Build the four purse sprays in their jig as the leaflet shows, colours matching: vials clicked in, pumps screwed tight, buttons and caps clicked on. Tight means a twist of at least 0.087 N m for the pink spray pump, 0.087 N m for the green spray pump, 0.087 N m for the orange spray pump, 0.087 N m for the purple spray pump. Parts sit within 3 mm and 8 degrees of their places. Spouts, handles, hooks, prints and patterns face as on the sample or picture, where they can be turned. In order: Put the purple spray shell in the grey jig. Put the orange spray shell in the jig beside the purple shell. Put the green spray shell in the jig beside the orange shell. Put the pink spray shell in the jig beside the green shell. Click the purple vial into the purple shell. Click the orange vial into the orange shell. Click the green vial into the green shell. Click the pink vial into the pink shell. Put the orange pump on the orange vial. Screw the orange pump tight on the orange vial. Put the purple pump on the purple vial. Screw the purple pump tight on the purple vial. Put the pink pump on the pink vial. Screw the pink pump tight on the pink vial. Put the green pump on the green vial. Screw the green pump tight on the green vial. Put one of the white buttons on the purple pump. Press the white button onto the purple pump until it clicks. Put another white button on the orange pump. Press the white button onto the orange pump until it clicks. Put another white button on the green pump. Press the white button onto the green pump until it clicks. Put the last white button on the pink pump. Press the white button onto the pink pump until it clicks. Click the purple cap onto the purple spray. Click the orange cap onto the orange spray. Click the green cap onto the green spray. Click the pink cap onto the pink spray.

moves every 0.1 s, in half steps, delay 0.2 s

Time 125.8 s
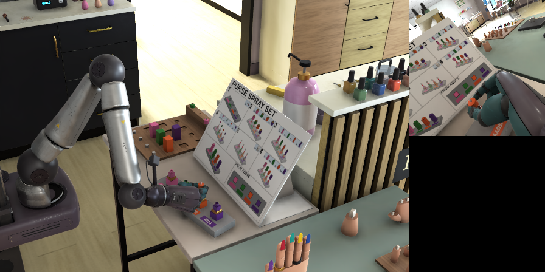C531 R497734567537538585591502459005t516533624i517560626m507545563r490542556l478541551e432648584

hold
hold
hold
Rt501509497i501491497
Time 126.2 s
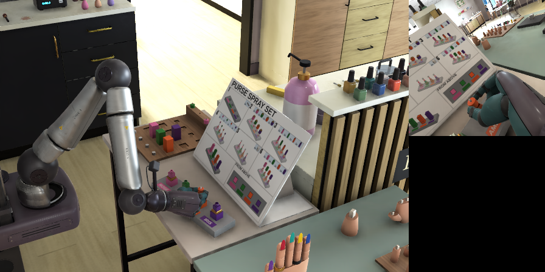C531 R497737567537538585591502459005t517533624i517560626m507545563r490543556l478541551e435651584

Rt499500500i500499500
Rt500498500i500502500
Rt500496500i500504500
Rt500492500i500509500m500500502r500499502l500499502
Rt499492500i499509500m500499506r501497503l501497503
Rt499496500i499505500m500498508r500498506l501498505
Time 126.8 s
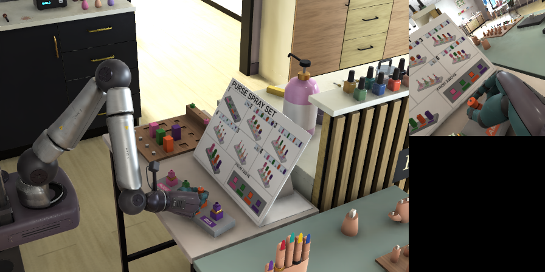C531 R497738567537538585591502459010t517529624i517563626m507545563r490543556l478541551e436651584

Rt499499500m500499507r500499504
Ri499500500m500500505
Rr500500502l500500502
R500490498r500500502e497498505
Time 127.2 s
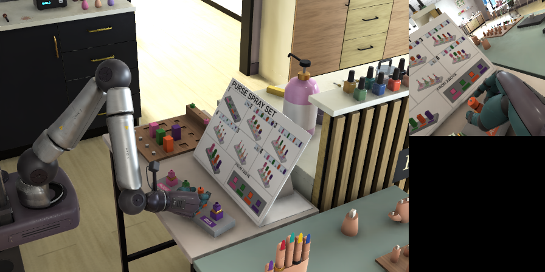C531 R497738567537538585591502459018t516523624i516570626m507543572r490540562l479539556e436651584

R500474498r500500502l500500502e483486506
R498458500495506505500r500500502e446460517
R499448504485520515500m499500501r500500502l501500502e392432530
R497450507475534526500r500500502e347416539
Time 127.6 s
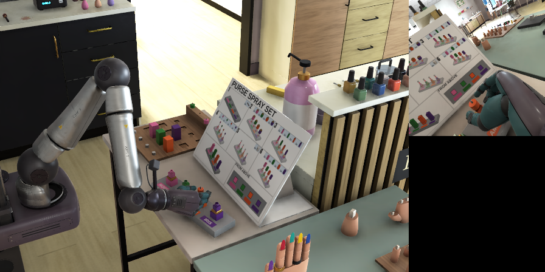C531 R497735567537539585591502459019t516523625i515570626m507544573r490540564l478539558e435650585

R496460509467548531500
R495470507464558532500
R495478507465562527500e340448504
R493484507466564523500e376476525
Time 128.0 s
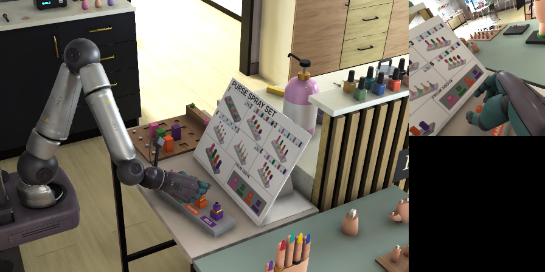C531 R498729568545555570581507442019t516523625i515570626m506544574r490540566l479539560e414638590

R492490512460558524500e413506564
R495490517442542534500e442526587
R500490520429516545500e471520559
R507490515427478553500e501492475
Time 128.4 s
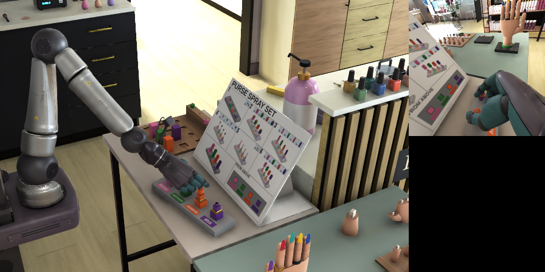C531 R498727567555574538556501417019t516523625i515570626m506544574r490540566l479539560e392632594

R509492506436446556500
R510494498451426553500
R508494498464418546500
R504494501476418533500
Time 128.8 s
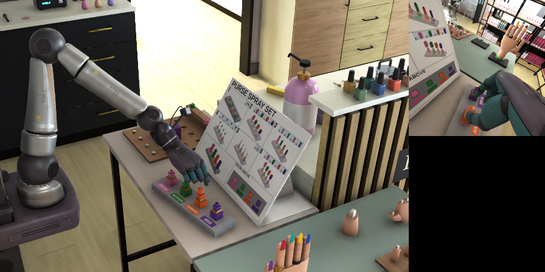C531 R497727569527596509568487428019t516523625i515570626m506544574r490540566l479539560e390633594

R502494502484420524500
R502496500489424516500
R502498498492426512500
R502498498495428507500
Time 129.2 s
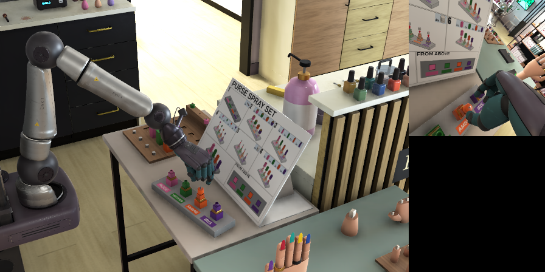C531 R498727569505600502594496466019t516523625i515570626m506544574r490540566l479539560e393629577

R500498498497428505500
R500498498498428502500
R500498498500424500500
R500500498502416498500
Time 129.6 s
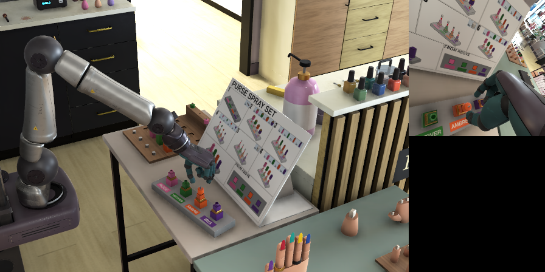C531 R497727569499600500600501506019t516523625i515570626m506544574r490540566l479539560e395628568

R500500500502406498500
R500498500504394497500
R500498500502384498500
R500500498502378500500
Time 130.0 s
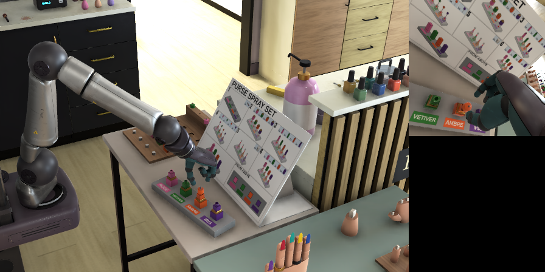C531 R497727569499600499585501552019t516523625i515570626m506544574r490540566l479539560e400629560

R499502496502376500500
R499502496502376500500
R497502496502378500500
R497502496500382500500
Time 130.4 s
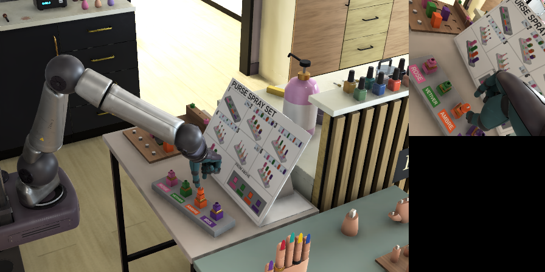C531 R498727569500600499533501594019t516523625i515570626m506544574r490540566l479539560e412635551

R497502496500392502500
R498502498500414502500
R498500498500438502500
R496498501500464500500
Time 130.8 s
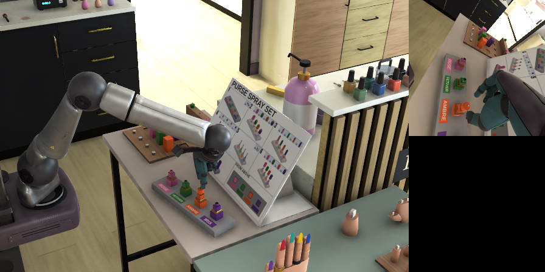C531 R498727568500600500469500595019t516523625i515570626m506544574r490540566l479539560e427644546

hold
hold
R498500500
hold
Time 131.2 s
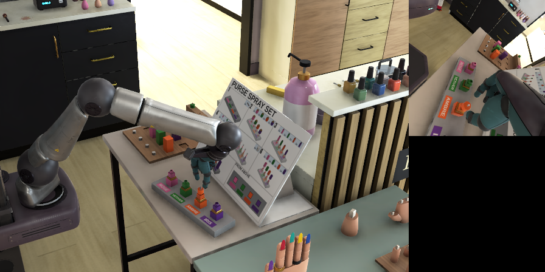C531 R498727568500600500449500586019t516523625i515570626m506544574r490540566l479539560e432648545

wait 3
Rt499495501i500507501m500500507
Rt499483501i500519501m499504524
Rt500472500i503527500m499528544
Rt500471497i506523498m500552541
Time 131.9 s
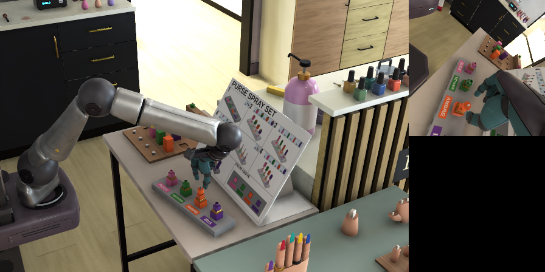C531 R498728568500600500449500586023t515521625i515575627m506543579r490540566l479539560e432648545

Rt500480497i504515497m501552524
Rt500490498i505507498m501536506
Rm501517500
hold
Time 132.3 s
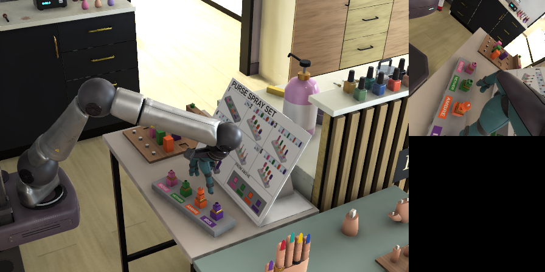C531 R498728568500600500449500586093t515489623i520600626m506595625r490540566l479539560e432648545

hold
Rt500509501i501492500m500489500
Rt500512501i501489500m500487500
Rt500515501i500489500m500488500
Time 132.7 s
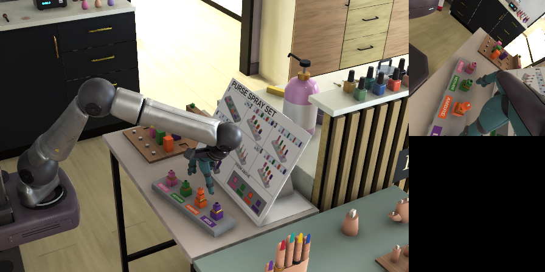C531 R498728568500600500449500586096t515488623i523603625m506605625r490540566l479539560e432648545

Rt500513500i500490499m500488500
Rt500513500i500488500m500488500
Rt500513500i500488500m500488500
Rt500512500i500487500m500488500
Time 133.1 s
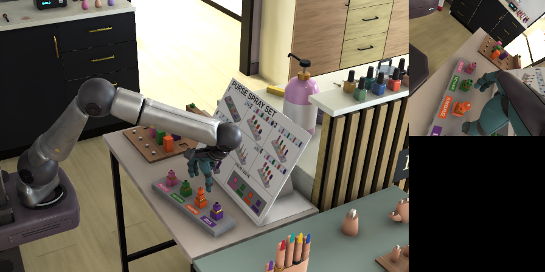C531 R498728568500600500449500586067t515506624i524588625m506588625r490540566l479539560e432648545

Rt500510500i500488500m500488500
Rt500509500i500493500m500489500
Rt500507500i500495500m500495500
Rt500503500i500497500m500497500
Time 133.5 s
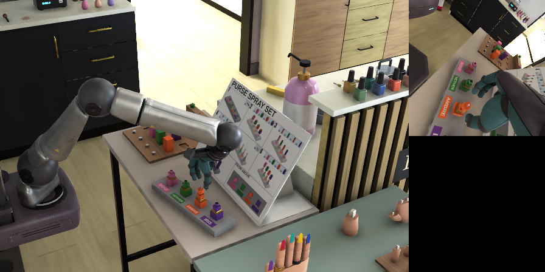C531 R498728568500600500449500586037t515520624i524572625m506572625r490540566l479539560e432648545

Rt500499500i500499500m501500500
Rt500505499i500497499m500496499r500500499l500500499
Rt500502500i500499500m500499500r500500501l500501500
R498504500t501507498i500497499m499497499r500500499l500500499
R498518498t500499501i500501501m500501501r500500501l500500501
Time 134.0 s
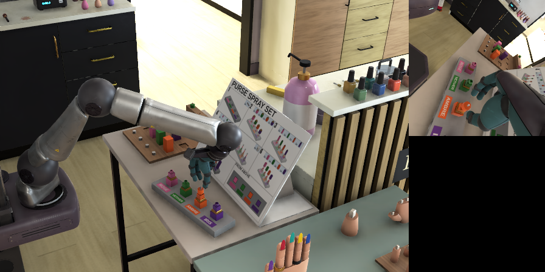C531 R498728568500600500449500586029t515524624i524568625m507568625r490540566l479539559e432648545

R500532498
R500538498
R500536498t500499500m500501500
hold
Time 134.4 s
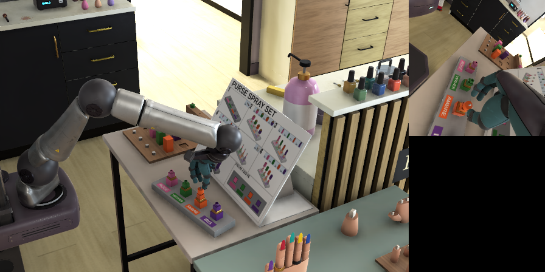C531 R498730568500600500449500586026t515527624i524568626m506567625r490540566l479539560e433648545

hold
hold
R498500500
hold
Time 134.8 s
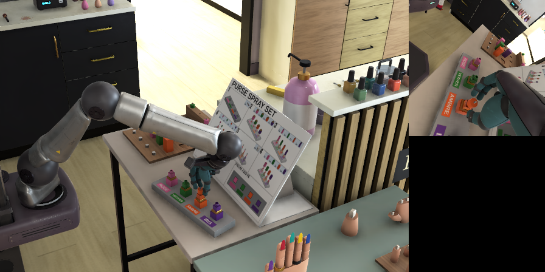C531 R498735568500600500449500586027t515526625i524568626m506568625r490540567l479539560e434650545

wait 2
Rt500506500i500493500m500495500
hold
R498500498i500493500m500495500
Rt500505500i500494500m500495500
Rt500502500i500498499m500495500
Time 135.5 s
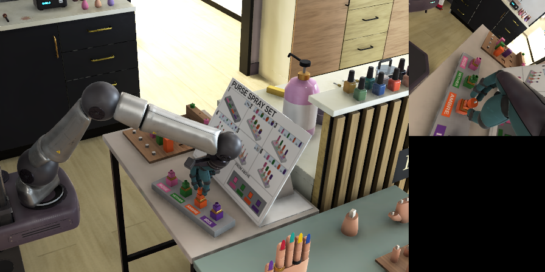C531 R498735568500600500449500586019t515530625i524563626m506564626r490540567l479539560e434650545

Rt501507498i499495498m500498499r500500499l500500499
Rt502514495i498492497m500496497r500500497l501500497
Rt502518493i498490496m500494496
Ri498489496r500500497l501501497
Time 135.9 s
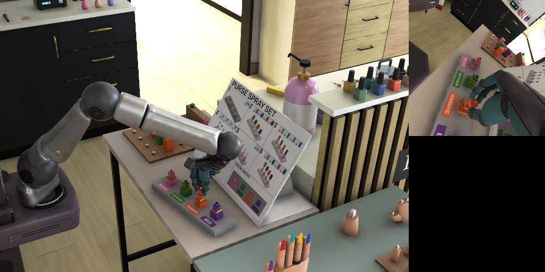C531 R498735568500600500449500586013t515532625i524560626m506559625r490540566l479539560e434650545

Rt502517494i498487496m499493497r500500497l501500497
R498498500500502500500r500500497
R498500500500506500500r500500497l500500498
R498500500500518500500m500494498r500500497l500500498
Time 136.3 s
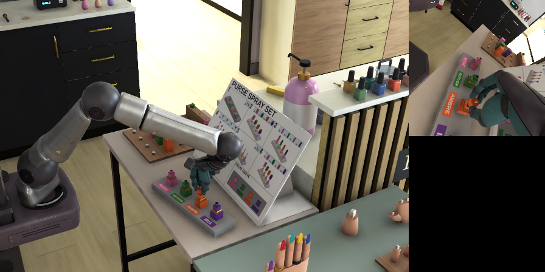C531 R498735568500600500449500586010t515534623i524560626m506559624r490540562l479540556e434650545

R498500498500536500500
R498498498500562500500r500501497l500501498
R496498499500592500500
R496498499500614500500
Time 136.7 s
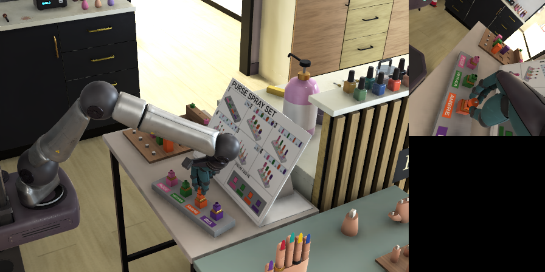C531 R498735568500600500457500590010t514534624i525559626m506558624r490540559l479539553e433649544

R496498499500626500500t505520493i497487495m500493497r499501499l500501499
R496498499500632498500t505522491i497486494m500492496
R496500499500634498500t505525491i496484494m499491496r500501499l500501499
R496498499500632498500t505525490m499491496r500502499
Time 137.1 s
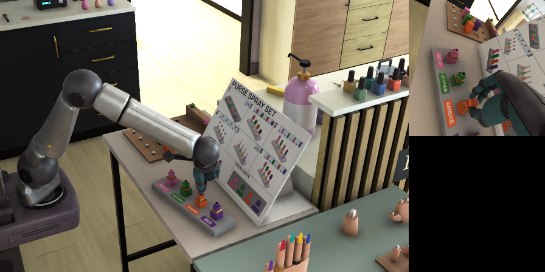C531 R498735568499600500513500599010t514534624i525559626m506558624r490541557l479541552e422640546

R496498499500628500500
R496500499500620498500t505523490
R496500499500602498500
R496498501500584498500t505522492m500493497
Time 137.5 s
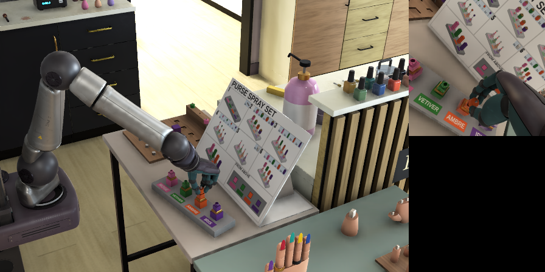C531 R497735568499600500577501563009t514535624i524560626m505558624r490543556l478542551e408632555

R498498500500570498500
R498498502498566498500
R500500502498564500500t504521492i498485494m500494497e491502575
R498500502500564500500t503519493i498486495m500495498
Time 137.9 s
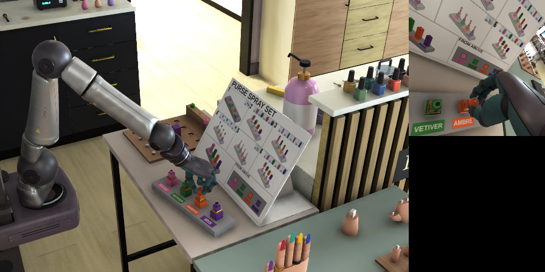C531 R497736568499600501599501515009t515535624i523560626m505557624r490543556l478542551e401630565

R500500500500566500500t503518493m500496498e497508578
R500500500500568500500i497487495
R500500500498580500500t504517494
R500498500498598500500t505519493i497486495m500495498e512538622
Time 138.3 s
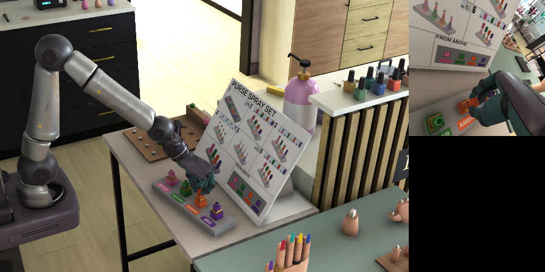C531 R497736568499600501598501479009t514535624i525559626m506558624r490543556l478542551e400630577

R500498500498614498500t505520492
R500498500496626499500t505521492m500494498e541566624
R500498502498632500500i496485494
R498498502498634500500
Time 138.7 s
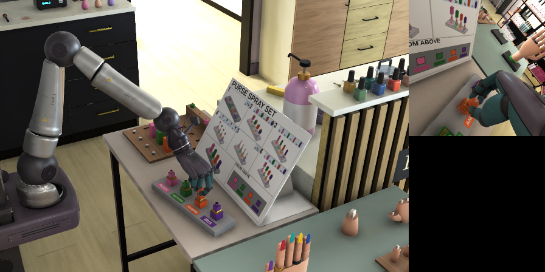C531 R497736568500600501575501434009t514535624i525559626m506558624r490543556l478542551e401635595

R498500502500634500500t505520493
R498502502500634502500
R498502502500620502500
R498504502501600504500t505519493m500496498
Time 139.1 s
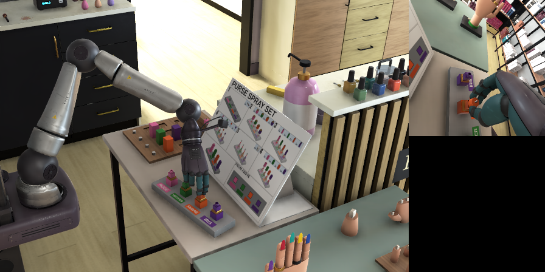C531 R497735568501600500510500401009t514535624i523560626m506558625r490543556l478542551e411648611

R498502500503570504500i498486495
R500502500502540502500t504518493
Rt503512496i498489496m501499499
hold
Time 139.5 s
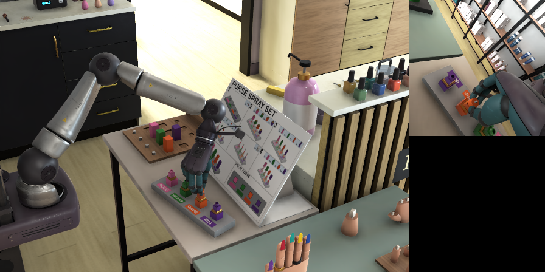C531 R497735569501600499452499412010t515534624i524560626m506558624r490543556l478542551e425659614

Rt503513496
Rt503514495i498488495m500497499
Rt502511497i498491497m500498499
R498498498500496500500t501503499i499497499m500499500
R498498498500494500500t500499500i500501500m500502500
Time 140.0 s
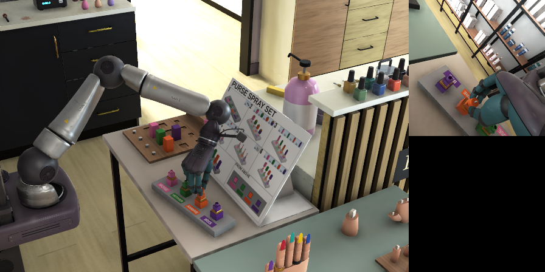C531 R498736569500600500445500416010t515534624i524560626m507558624r490543556l478542551e427661614

R498498498500492500500t500497500i500503500m500504500
R500498498502486500500t500495500i500506500m500506500
R500498498502468500500t500493500i500508499m500508500r500499502l500499501
R500498498500446500500t500495500i500505499r500498506l500498505
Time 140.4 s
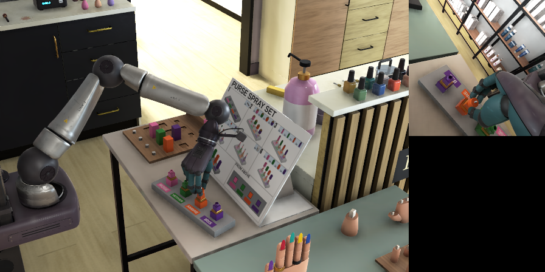C531 R497736569500600499448500415014t515532624i524562626m507560625r490543556l478542551e427660614

R497498496500416500500t500498500i500502500m500503501r500499504l500498504
R498498498500392500500r500497504
R498498498500376500500r500498504l501499503
R498500498500368500500l501499503
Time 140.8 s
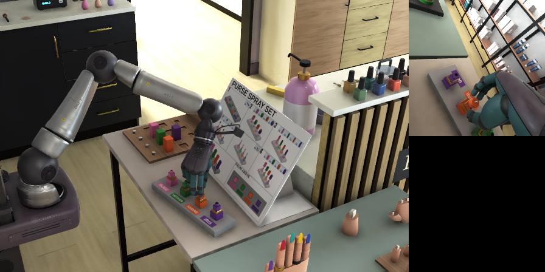C531 R498735569500600500472500404027t515526624i524568625m507568625r490541560l478540555e421655614

R500500500500366500500
R500500500500368498500i500499500r500501502l500500502
R498500500500378498500
R498500498500388498500
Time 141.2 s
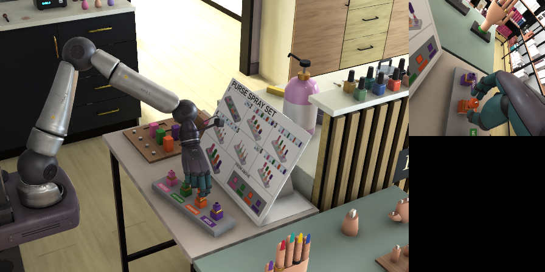C531 R498735568499600501542501409027t515526624i524568626m507568626r490539564l479538558e407642606

R498498498500400498500
R500496498502414498500
R500494498502426498500e493480404
R500494498502432498500
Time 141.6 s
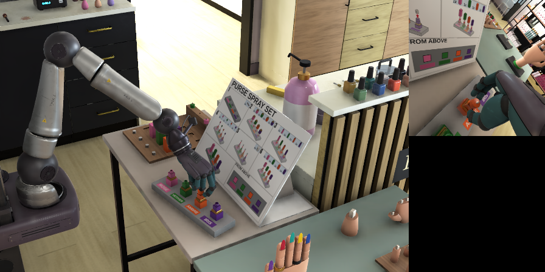C531 R497736569498600500589502454027t515526624i524567626m507568626r490540566l478539559e401632587

R500494498500434498500e501494424
R499494496500434498500
R500496498500434498500e511500433
R500496498502434498500
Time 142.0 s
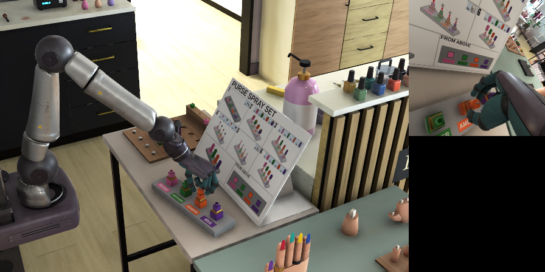C531 R497736569499600500600501493027t515526624i524567626m507568626r490540566l478539559e401630571

R502496498502426498500
R502496498502410498500
R502496498502392498500
R502498498502380500500
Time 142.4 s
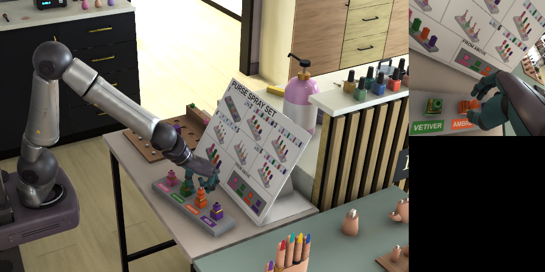C531 R497735569499600499595501531027t515526624i524567626m507568626r490540566l478539559e403630560

R500498498502372500500
R499498496502368500500
R497500496502366500500
R497500495502366500500
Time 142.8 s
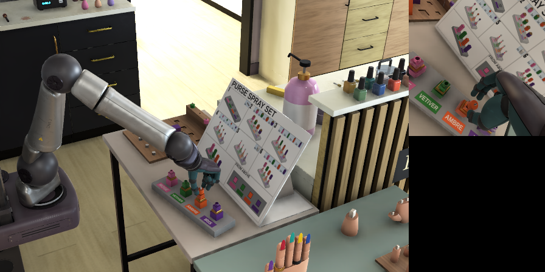C531 R498735569499600499558501582027t515526624i524567626m507568626r490540566l478539559e412635549

R497502495500372500500
R497500496500390502500
R497500496498414502500e560546506
R498500498498448502500
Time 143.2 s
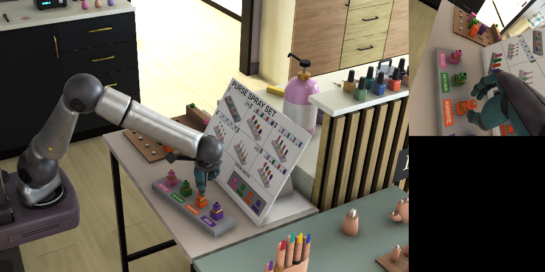C531 R498735569501600500486500599027t515526624i524567626m507568626r490540566l478539559e426645542

R498500498498474500500
R498500500
hold
hold
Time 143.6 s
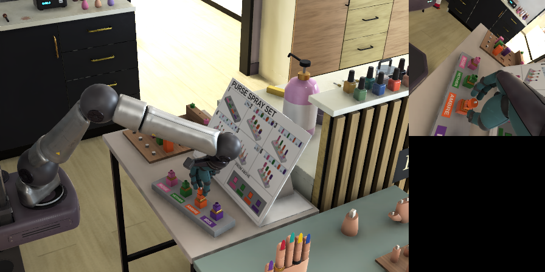C531 R498735568500600500450500587027t515526624i524567626m507568626r490540566l478539559e434650542

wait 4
R496500501t500506500i500494500m500494500
Rt500510500
Rt500507501i500494500m500494500
Rt500504500i500495500m500494500
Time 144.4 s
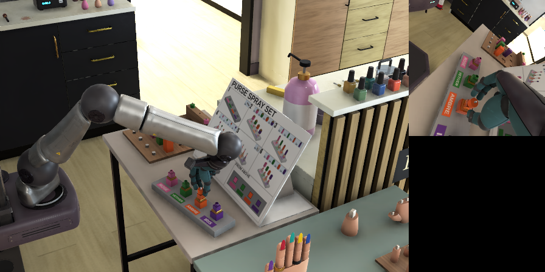C531 R498735568500600500449500586024t515527624i524566626m507566626r490540566l478539559e434650542

Rt501504498i499496498m500497498
Rt502515494i498492497m499494496r500500498l501501498
Rt503524490i498489496m499491495r500500497
Rt503524490i498488496m499490496l501501497
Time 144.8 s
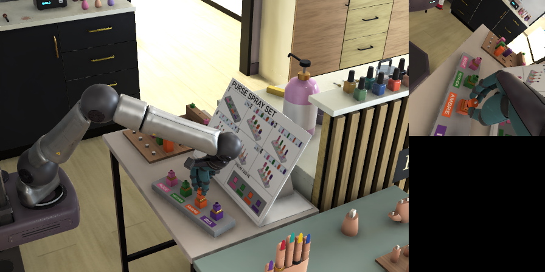C531 R498735568500600500449500586013t515532625i524560626m507560626r490540566l478539559e434650542

R498498500500502500500t503520493m500491497r500500497
R498500500500506500500t502515495i497489496m500493497r500500497l500500498
R498500498500514500500r500500497l500500498
R498500498500532500500r500500497l500500498
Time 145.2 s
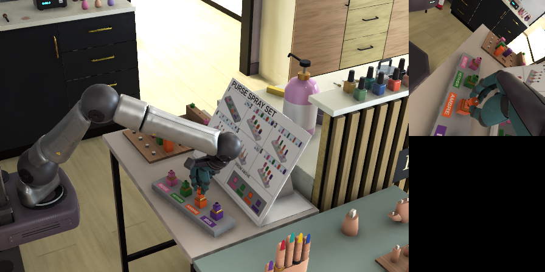C531 R498735568500600500450500586010t515535623i525561625m506559625r490540562l479540556e434650542

R498500498500556500500m500494498l500501498
R498498498500586500500r500501497l500501498
R498498498500610498500
R498498498500624498500
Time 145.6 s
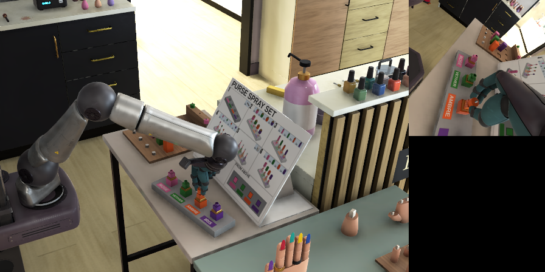C531 R498736568499600500464500593010t515535624i523561625m506559624r490540559l479540553e432648542

R495500497500630500500t503519493i498489496m499493497r499501499l500501499
R495500497500632500500t503521492i498487496m499492496
R495500497500634500500t503524490i498486495m499491495r500501499
R496500499500628498500m500491496r500502499
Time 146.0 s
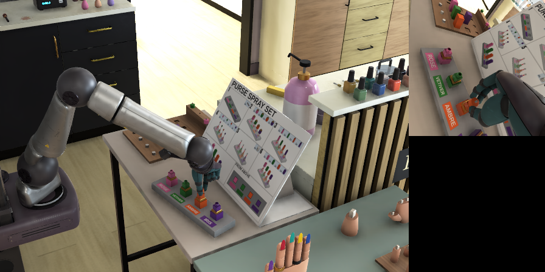C531 R498736568499600500528501596010t515535624i523561625m506559625r490541557l478541552e419639545

R494498499500622498500i497485494
R496498499500606498500
R496498499500588498500
R498498500500572498500
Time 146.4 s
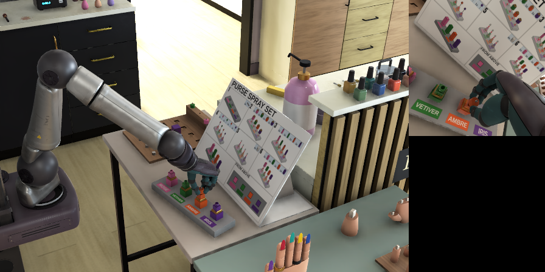C531 R497736568499600500585501553009t513536623i524560625m506558624r490543556l478542551e406632555

R498498500500566498500t505519493i498488496m500494498
R498498502498564498500t505516494i498489496m500495498e489500576
R498498502498564500500t505519493i498487496m500494498
R498498502500564500500t505522492i498486495m500492497e496508582
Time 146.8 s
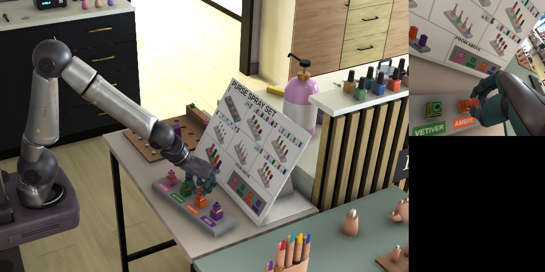C531 R497736568499600501600501509009t513535623i524560625m506558624r490543556l478542551e401630566

R500498500500566500500t505524490i497485494m500491496e498512582
R498500500498576500500
R498500500498590500500
R498498500498606498500t506524490m500492497e519544623
